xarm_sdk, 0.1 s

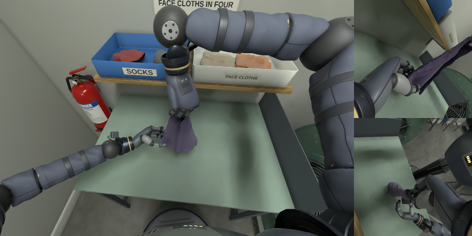R 428 -52 1154, 35 15 -93, -85 -38 -38, 0, tips 16 40 124, 21 52 126, 5 48 125, -13 47 122, -27 48 109. L 437 9 952, -33 -93 -17, -94 34 0, 32, tips 15 -24 125, 21 -72 125, 4 -70 125, -12 -71 122, -28 -71 109. Base. Head -6 52. Camera 125 -7 1488, 62 -6 -78, -10 -100 0
right.set_servo_cartesian([428.2, -52.2, 1154.5, -157.8, -0.2, -66.1])
right.set_gripper_position(0)
right.move_thumb(16.0, 39.8, 124.3)
right.move_index(21.5, 52.4, 126.2)
right.move_middle(4.7, 48.3, 125.3)
right.move_ring(-12.6, 47.0, 121.7)
right.move_little(-27.2, 48.5, 109.5)
left.set_servo_cartesian([437.1, 9.2, 951.6, -179.7, -80.1, -109.9])
left.set_gripper_position(282)
left.move_thumb(15.0, -24.2, 124.7)
left.move_index(21.1, -71.6, 125.1)
left.move_middle(4.0, -70.5, 125.2)
left.move_ring(-12.4, -70.9, 121.6)
left.move_little(-27.6, -71.0, 108.9)
base.move(0.0, 0.0, 0.0)
head.move(-5.6, 51.6)

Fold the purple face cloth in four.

right.set_servo_cartesian([427.9, -52.1, 1154.9, -157.8, -0.3, -66.0])
right.move_thumb(20.6, 76.9, 103.6)
right.move_index(18.8, 29.3, 114.9)
right.move_middle(5.0, 37.7, 119.0)
right.move_ring(-12.6, 47.4, 121.7)
left.set_servo_cartesian([437.1, 9.1, 951.8, -179.6, -80.1, -110.0])
left.set_gripper_position(210)
left.move_thumb(15.0, -29.2, 124.2)
left.move_index(21.1, -67.6, 125.1)
left.move_middle(4.0, -65.5, 125.2)
left.move_ring(-12.4, -65.9, 121.6)
left.move_little(-27.6, -66.0, 108.9)
base.move(-0.1, 0.0, 0.0)
head.move(-5.8, 51.5)
